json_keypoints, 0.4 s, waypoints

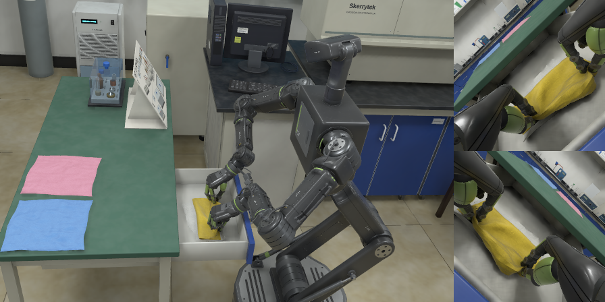R 380 -99 707, 5 1 -100, 98 17 6, 0, tips 15 36 125, 25 49 125, 8 52 126, -10 43 56, -22 42 51. L 384 66 706, 8 -2 -100, -98 16 -8, 0, tips 10 -38 125, 22 -47 125, 6 -52 125, -10 -43 56, -22 -42 51. Base. Camera 626 1368 1918, -16 -82 -55, -99 13 9
{"right": {"points": [373.0, -100.0, 827.0, 369.7, -100.3, 706.6, 389.4, -96.9, 707.7], "thumb": [15.5, 36.2, 125.3], "index": [25.1, 48.6, 125.2], "middle": [7.8, 51.7, 126.3], "ring": [-9.8, 42.6, 55.7], "little": [-21.9, 41.6, 50.9]}, "left": {"points": [374.8, 67.9, 825.9, 374.2, 67.6, 705.5, 393.9, 64.3, 707.1], "thumb": [10.3, -38.2, 124.9], "index": [22.3, -47.4, 124.7], "middle": [5.6, -51.6, 125.5], "ring": [-10.0, -43.2, 55.8], "little": [-21.8, -41.6, 51.2]}, "base": [0.0, 0.0, 0.000]}

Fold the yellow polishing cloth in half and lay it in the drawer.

{"right": {"points": [372.4, -99.6, 825.5, 369.0, -99.8, 705.1, 388.7, -96.4, 706.2], "thumb": [18.4, 69.1, 110.3], "index": [19.0, 34.5, 118.8], "middle": [4.3, 35.5, 117.1], "ring": [-9.9, 42.8, 55.4], "little": [-21.6, 41.6, 50.9]}, "left": {"points": [375.0, 68.4, 824.3, 374.3, 68.1, 703.9, 394.0, 64.8, 705.4], "thumb": [18.5, -70.7, 109.9], "index": [18.9, -33.1, 117.9], "middle": [4.9, -36.9, 117.0], "ring": [-10.2, -43.5, 55.6], "little": [-21.2, -40.8, 51.8]}, "base": [-0.1, 0.0, 0.000]}
